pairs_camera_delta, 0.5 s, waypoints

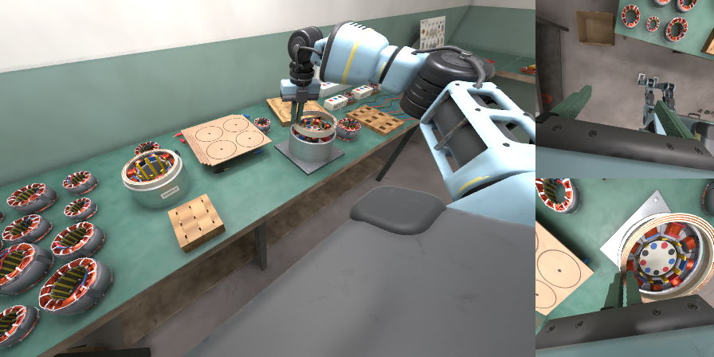R 96 -202 611, 0 67 74, 100 -7 7, 7. L -438 177 -119, 0 67 74, 81 -44 39, 110. Base. Head -36 48. Camera 464, 0 -67 -74

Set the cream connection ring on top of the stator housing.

R: position x=+1 y=+9 z=+8 rotation rx=+0.0 ry=-0.4 rz=+0.3 grip=-7 | base forward=+0 left=+0 turn_left=+0.0
